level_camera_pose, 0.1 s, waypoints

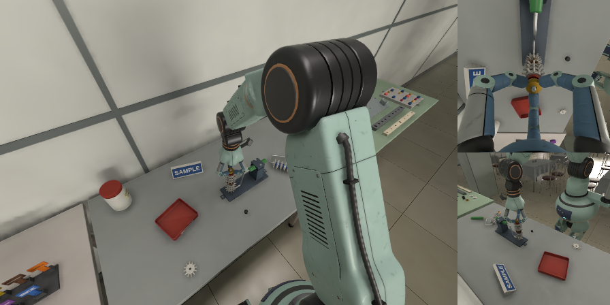R 8 599 459, 1 100 0, 13 0 -99, 20, tips 0 -18 132, 16 8 132, -15 9 132. Base. Camera 754, 0 73 69, 100 0 0
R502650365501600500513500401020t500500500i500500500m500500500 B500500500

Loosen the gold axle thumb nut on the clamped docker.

R502649365501600500516500401006t500506497i491494494m508496494 B499500500
